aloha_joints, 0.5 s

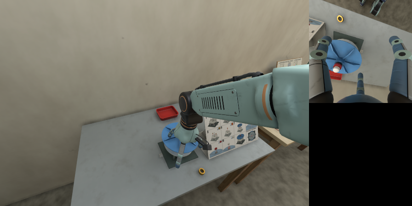R joints -7 -2 122 -1 53 -82, 344 42 241, 0 0 -100, 0 100 0, 142, tips 0 -82 147, 71 41 147, -71 41 147. Torso joints 278. Base. Camera 60 200 721, 79 -9 -61, -12 -99 0
[-0.123, -0.041, 2.130, -0.021, 0.919, -1.437, 1.00, 0.000, -0.082, 0.147, 0.071, 0.041, 0.147, -0.071, 0.041, 0.147, 0.278, 0.000, 0.000, 0.000]

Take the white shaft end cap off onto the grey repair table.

[-0.121, -0.049, 2.136, -0.020, 0.918, -1.439, 1.00, 0.000, -0.082, 0.147, 0.071, 0.041, 0.147, -0.071, 0.041, 0.147, 0.278, 0.056, 0.013, 0.002]
